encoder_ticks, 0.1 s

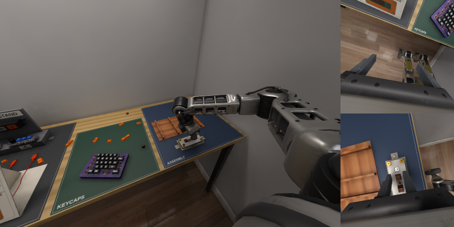R joints 77 56 -92 104 -114 98 145, 419 -339 874, -4 -39 -92, -100 10 0, 30. L joints 0 115 17 129 -60 87 -138, 297 312 1080, 0 0 -100, 0 -100 0, 110. Torso joints 411. Base. Head -29 36. Camera 117 -42 1300, 71 -39 -58, -48 -88 0
2926,2687,997,3235,756,3165,3698,30,2050,3357,2239,3511,1362,3035,472,110,411,0,0,2048,1722,2453

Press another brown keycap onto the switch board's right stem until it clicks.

2913,2746,1039,3235,823,3086,3638,30,2049,3356,2239,3511,1362,3034,472,110,411,0,0,2048,1724,2453
